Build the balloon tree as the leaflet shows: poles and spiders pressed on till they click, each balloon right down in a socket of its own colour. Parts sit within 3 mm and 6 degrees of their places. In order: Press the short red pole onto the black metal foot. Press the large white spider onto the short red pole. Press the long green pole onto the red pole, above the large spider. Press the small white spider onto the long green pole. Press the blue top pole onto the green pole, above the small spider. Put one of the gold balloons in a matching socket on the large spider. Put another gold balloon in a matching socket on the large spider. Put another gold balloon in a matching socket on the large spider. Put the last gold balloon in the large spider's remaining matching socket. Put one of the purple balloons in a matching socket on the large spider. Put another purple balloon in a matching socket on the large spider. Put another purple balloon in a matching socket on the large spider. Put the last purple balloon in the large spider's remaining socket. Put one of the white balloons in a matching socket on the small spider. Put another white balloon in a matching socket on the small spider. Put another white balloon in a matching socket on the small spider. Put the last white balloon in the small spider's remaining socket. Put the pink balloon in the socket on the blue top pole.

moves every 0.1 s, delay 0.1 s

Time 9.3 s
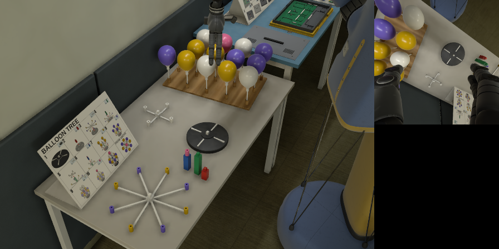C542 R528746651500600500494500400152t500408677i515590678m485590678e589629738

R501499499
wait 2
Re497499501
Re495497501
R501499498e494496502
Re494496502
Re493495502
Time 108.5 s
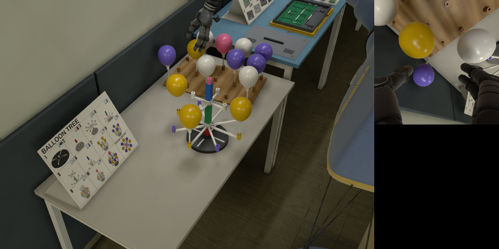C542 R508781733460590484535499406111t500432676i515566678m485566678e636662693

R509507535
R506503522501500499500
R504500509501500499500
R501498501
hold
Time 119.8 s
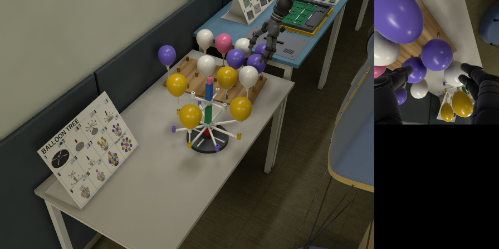C542 R585783705461590484537500407112t500432676i515566678m485566678e720675686

hold
hold
hold
R501507500t500507500i500495500m500495500
R502516501
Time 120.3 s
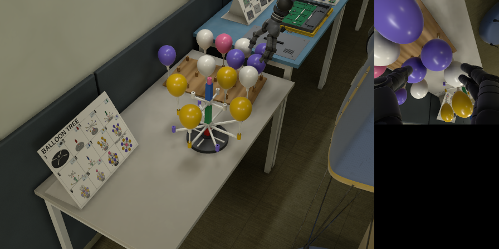C542 R586784705461591484536500407109t500433676i515565678m485565678e720675686

R502522501i500495500m500495500
R501524500i500495500m500495500
R501522499i500495500m500495500
R502517498t500501500i500495500m500495500
R501510498t500503500i500495500m500495500
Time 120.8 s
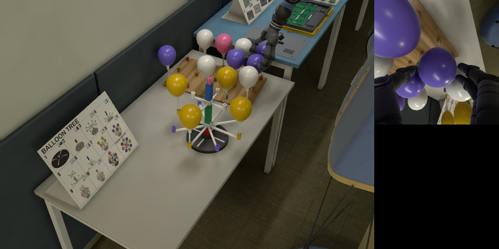C542 R586797706461591484537499407095t500439676i515557678m485557678e716674687

R501504498t500504500i500495500m500495500
Rt500504500i500495500m500495500
Rt500503500i500495500m500495500
Rt500499500i500499500m500499500
Rt500504500i500497500m500497500
Rt500509500i500494500m500494500
Rt500513500i500491500m500491500
R500496499
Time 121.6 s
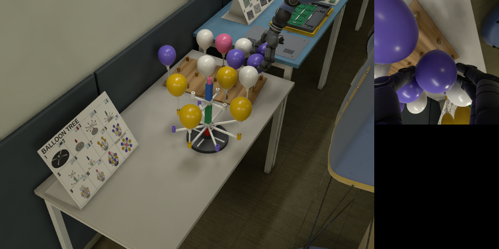C542 R586798706461591484537500407086t500443676i515552678m485552678e716674688

R500493499t500513499i500489499m500489499
R500486499
R501478498
R501465498
R501453499
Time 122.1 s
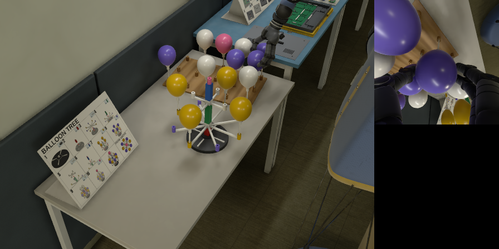C542 R586789706460590485536500407086t500443676i515552678m485552678e719675686

R501446499
R500443498
R500442498
R500442498
R500441498500501499500
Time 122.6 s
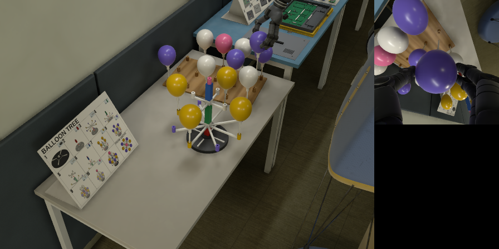C542 R586757706460590485536500407086t500443676i515552678m485552678e724674684

R499442495
R495446485500502500500e494499503
R490451475500502500500e492499504
R484463462500502500500
R480478452500502500500
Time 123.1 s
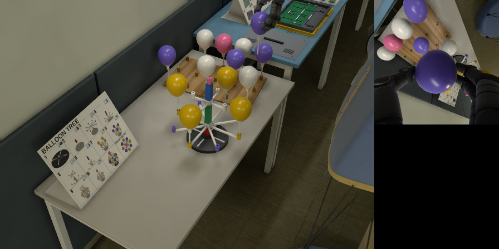C542 R582734696459590487532501405086t500443676i515552678m485552678e722673685

R478491447500503500500
R478498446
R478500446499502500500
R478501446499502500500
R478501445500502501500
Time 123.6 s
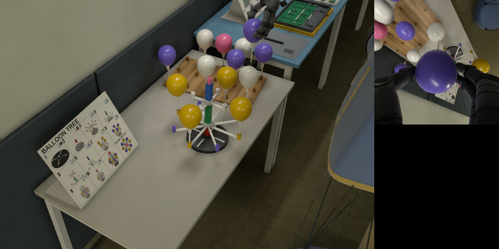C542 R569733666459591490527502404086t500443676i515552678m485552678e712668689

R478501445500502501500
R478500446499502501500
R478500446499502501500e465481507
R478501446500502500500
R478500446500503501500
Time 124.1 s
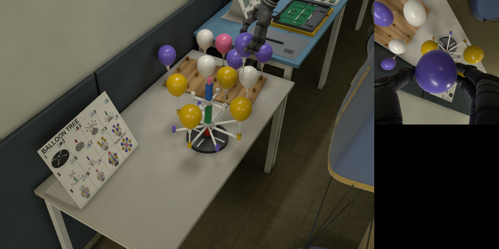C542 R557734638458590493522503403086t500443676i515552678m485552678e691658694

R479502445e451483504
R479500446499502501500e447480501
R478500447500502500500e441480500
R479501446500502500500e436481496
R479501447500502500500e434482492
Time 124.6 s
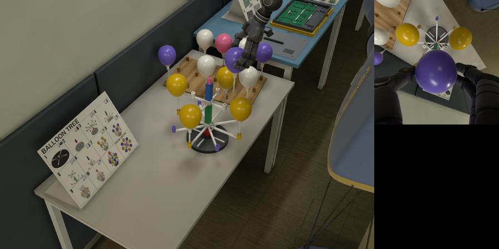C542 R545736610457590495518503402086t500443676i515552678m485552678e657646694

R479500448500502501500e435482488
R479502449500502501500e434484484
R480506449500503501500e432487480
R482516453e435497478
R484528458500502500500e440508479
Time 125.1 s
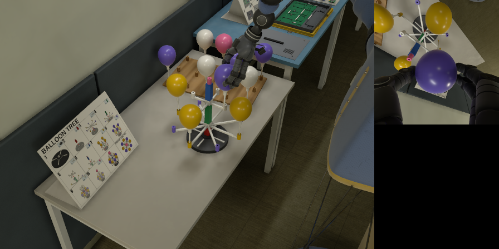C542 R534741585456590497513504401086t500443676i515552678m485552678e617637683

R488540469500502500500e452521484
R494548481e469535493
R499551492500501501500e486542502
R501550498e495544505
R502541499e503537507
